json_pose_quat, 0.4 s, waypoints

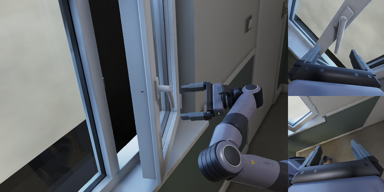R 349 -185 1374, 54 42 -73, 57 -82 -5, 94. L 341 502 1297, 41 90 -15, 82 -30 48, 94. Camera -493 747 1843, 85 -11 -51, -19 -98 -10
{"right": {"position": [0.349, -0.185, 1.374], "rotation": [0.134, -0.890, -0.270, -0.342], "gripper": 0.094}, "left": {"position": [0.341, 0.502, 1.297], "rotation": [0.200, -0.515, -0.557, -0.620], "gripper": 0.094}}

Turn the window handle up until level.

{"right": {"position": [0.349, -0.184, 1.374]}, "left": {"position": [0.371, 0.549, 1.277], "rotation": [0.211, -0.478, -0.520, -0.676], "gripper": 0.032}}
